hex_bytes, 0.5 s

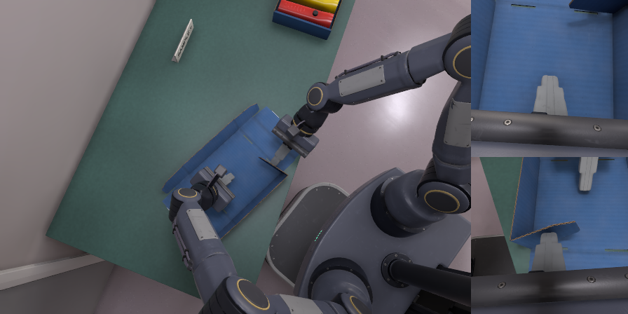R 103 918 168, -46 71 -54, -76 0 65, 0. L -27 955 123, 42 81 40, 68 0 -73, 0. Base. Camera 972, -1 98 19, 100 1 0

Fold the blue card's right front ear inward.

8E16F49D2800800800FFF800800800800800800FFF800800800
